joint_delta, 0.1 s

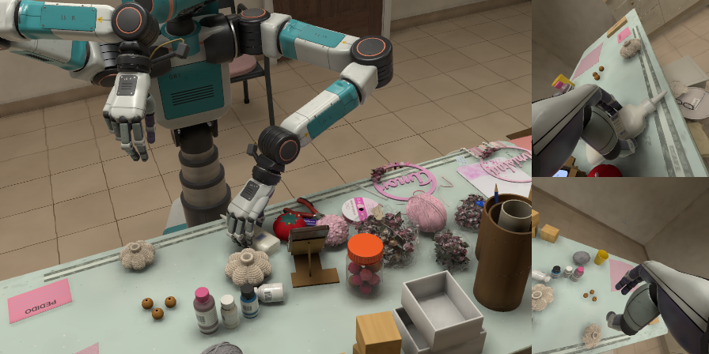R joints 151 41 -117 114 91 -88 95, 520 -170 322, 0 1 -100, 86 -50 -1, 42, tips 15 19 122, 24 76 123, 6 76 123, -9 31 79, -18 32 70. L joints 98 40 -105 112 77 -39 9, 497 7 21, 0 0 -100, -39 92 0, 50, tips 16 -12 123, 21 -78 123, 4 -77 123, -13 -77 119, -27 -73 107. Torso joints 257. Camera 1446 -206 876, -78 22 -59, 33 94 -8

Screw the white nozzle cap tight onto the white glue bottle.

R500501500501499500500501t499500500i500500500m500500500r500500500l500500500 L499500500502497500504499t500500499i500499500m500501500r500499500l500500500
